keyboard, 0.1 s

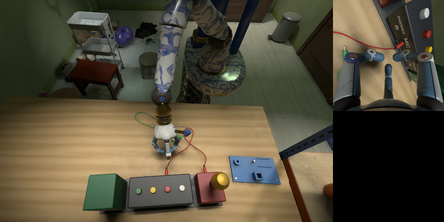R 0 635 200, 8 82 -57, -79 -29 -53, 22, tips 0 -19 133, 17 10 132, -17 9 132. Base. Camera 1516, -1 84 55, 100 1 0

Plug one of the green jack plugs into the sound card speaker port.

> d2 r1 w12 q4 x1
